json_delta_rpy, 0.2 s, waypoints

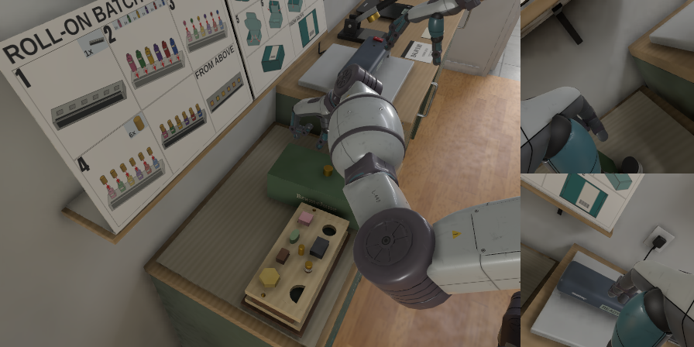R 632 -346 283, 4 0 -100, 100 -2 4, 119, tips 21 -14 152, 30 130 154, 6 130 155. L 763 -22 112, 3 2 -100, -100 -4 -3, 33, tips 21 -21 153, 21 -95 155, 9 -54 93. Camera 357 695 783, 45 -55 -70, -79 -62 -2

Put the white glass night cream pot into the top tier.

{"right": {"position": {"x": -0.4, "y": 0.4, "z": -0.1}, "rotation": {"roll": 0.0, "pitch": 0.5, "yaw": 0.0}, "thumb": {"thumb_x": -0.1, "thumb_y": 0.1, "thumb_z": 0.0}, "index": {"index_x": 0.0, "index_y": -0.1, "index_z": 0.0}, "middle": {"middle_x": -0.1, "middle_y": -0.1, "middle_z": 0.0}}, "left": {"position": {"x": 3.6, "y": -4.5, "z": -37.5}, "rotation": {"roll": -0.9, "pitch": -0.5, "yaw": -0.3}, "grip": 0.27, "thumb": {"thumb_x": -0.2, "thumb_y": -0.1, "thumb_z": 0.0}, "index": {"index_x": 0.1, "index_y": -0.1, "index_z": 0.0}, "middle": {"middle_x": 0.0, "middle_y": -0.1, "middle_z": -0.6}}}
